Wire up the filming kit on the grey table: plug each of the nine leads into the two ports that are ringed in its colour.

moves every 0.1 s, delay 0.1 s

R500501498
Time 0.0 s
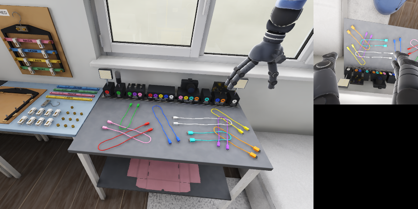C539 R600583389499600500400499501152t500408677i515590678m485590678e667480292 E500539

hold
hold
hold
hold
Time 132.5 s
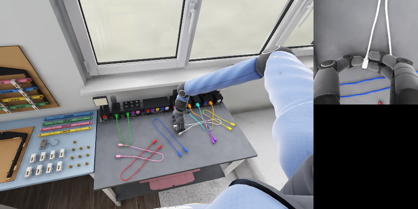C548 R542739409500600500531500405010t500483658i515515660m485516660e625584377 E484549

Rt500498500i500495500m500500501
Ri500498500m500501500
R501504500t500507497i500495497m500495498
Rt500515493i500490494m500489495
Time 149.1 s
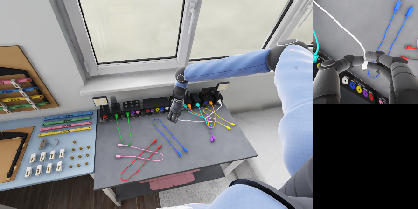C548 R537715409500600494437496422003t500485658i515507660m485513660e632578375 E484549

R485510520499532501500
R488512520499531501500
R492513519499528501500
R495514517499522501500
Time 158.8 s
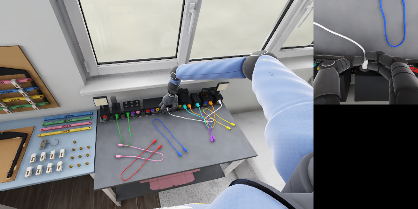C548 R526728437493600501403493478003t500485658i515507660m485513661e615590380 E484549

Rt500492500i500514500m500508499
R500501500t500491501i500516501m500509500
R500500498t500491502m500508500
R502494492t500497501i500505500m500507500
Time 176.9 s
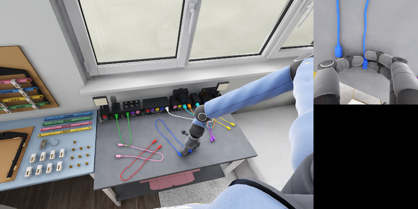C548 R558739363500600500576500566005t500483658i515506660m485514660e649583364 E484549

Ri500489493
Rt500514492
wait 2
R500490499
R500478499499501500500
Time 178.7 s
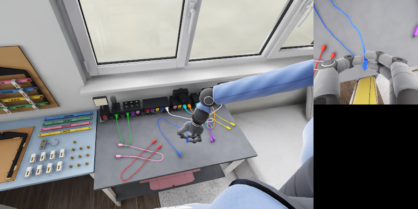C548 R552713371492600504596509474003t500484659i515506660m485513660e661573356 E484549

R485499519502532503500
R485500519502532502500
R485502519502532502500e453505536
R484502519503533502500e449504538
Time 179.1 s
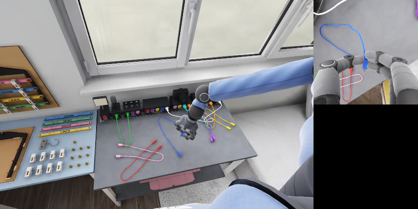C548 R546711378491599510577513438003t500484659i515506660m485513660e657575358 E484549

R484502520503533501500
R484503519503533501500
R485504519503532501500
R485504520504532500500
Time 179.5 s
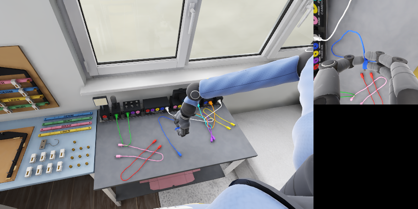C548 R539711388496598518535518408003t500484659i515506660m485513660e649577365 E484549

R484505520504533500500
R484506519503533499500e424507541
R485506520503533499500e421507539
R485506521503533498500e419507537
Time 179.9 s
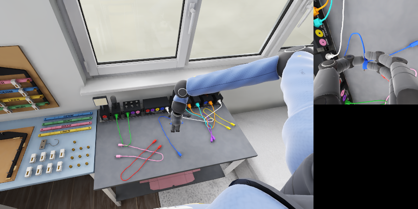C548 R533712396505597522490523403003t500484659i515506660m485513660e636581372 E484549

R485508520503533498500e414501537
R485508520503533498500e406485539
R486509521502533498500e404481536
R486509523502533497500e404482531
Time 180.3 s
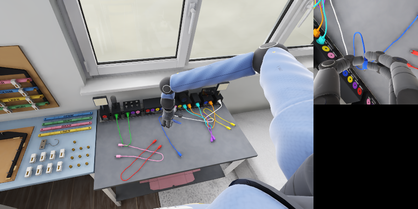C548 R527714404517596521448527419003t500484659i515506660m485513660e617581381 E484549

R489510522502533497500e406485525
R490510522502533497500e412491519
R492511521501531497500e422503512
R493512519500528497500e431512507
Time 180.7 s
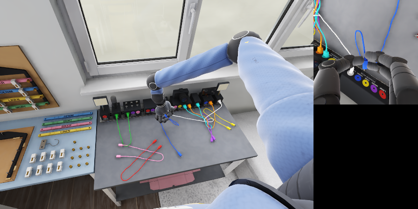C548 R522718413529595512418531453003t500484659i515506660m485513660e595576389 E484549

R495512518501521498500e435506506
R496514517501514499500e438502505
R496514519501507499500e443501503
R497514517500502500500e448506502
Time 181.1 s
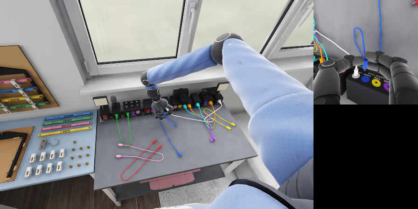C548 R519722421534594503408534481003t500484659i515506660m485513660e581578390 E484549

R499510511
R500504505
hold
hold
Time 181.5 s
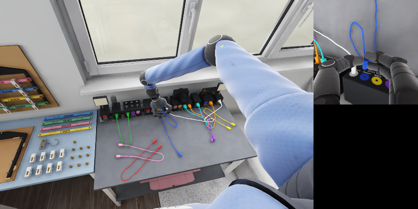C548 R518726425535594502408534483003t500484659i515506660m485513660e576580390 E484549

hold
hold
R502501501
hold
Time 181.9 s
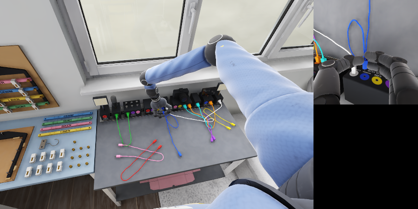C548 R518725425535594502408534483003t500484659i515506660m485513660e576580391 E484549

R502501501
hold
hold
hold
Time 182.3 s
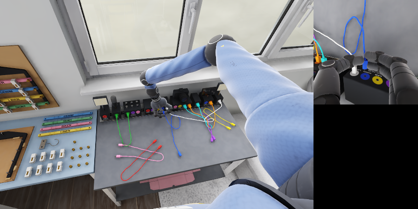C548 R519725426535594502408534483003t500484659i515506660m485513660e577580391 E484549

hold
hold
R500502504
R499504509500499500500
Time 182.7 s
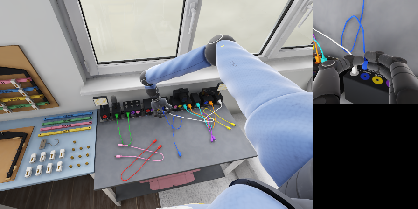C548 R519725426535594502408534483003t500484659i515506660m485513660e577580391 E484549

R499505511
R499505510499499500500
R499503508
R499503506500499500500
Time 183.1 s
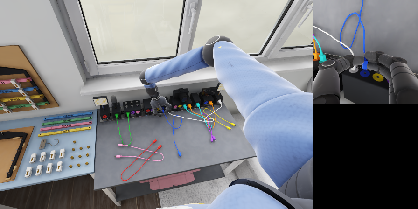C548 R518726429535594502408535482003t500484659i515506660m485513660e574581391 E484549

R500503505
R500503505
R500502505
R500502505
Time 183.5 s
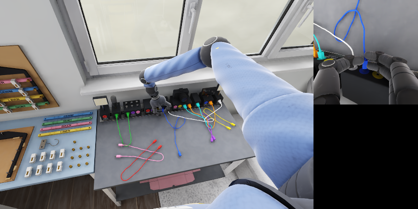C548 R517727432535594502408535481003t500484659i515506660m485513660e572582390 E484549

R500501505
R500501506
hold
hold
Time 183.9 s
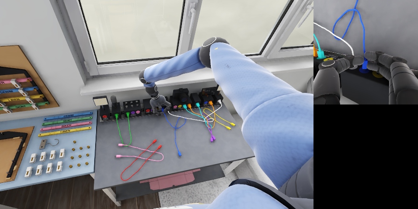C548 R517727433535594502408535481003t500484659i515506660m485513660e571582391 E484549

hold
R499501507
R499501510
R498501513
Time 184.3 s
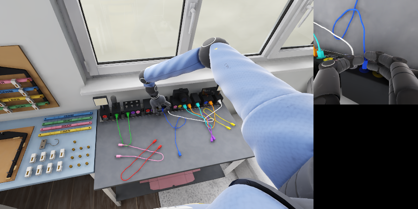C548 R517728434535594502408535481003t500484659i515506660m485513660e571582391 E484549

R498501513
R498500512498501500500
R499500512496502500500
R499501509499502500500
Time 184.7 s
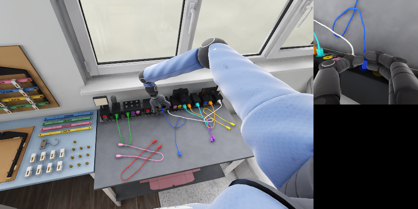C548 R516728435535594502409534479003t500484659i515506660m485512660e570583392 E484549

R500501506502503500500
R500501505
hold
hold
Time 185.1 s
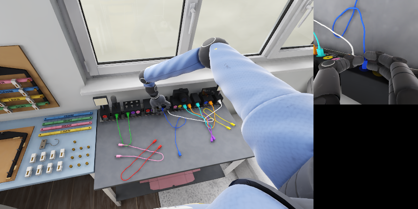C548 R517727434535594503408535480003t500484659i515505660m485512660e571583391 E484549

R500501502
R501501500
R501501499
hold
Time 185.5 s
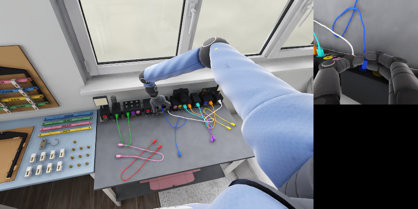C548 R517727434535594503408535480003t500484659i515505660m485512660e571582391 E484549

hold
R501501501t500518488i500487492m500486492
R500501502t500508494i500499496m500495496
Rt500497498i500512500m500506499
Rt500492500i500516501m500510500
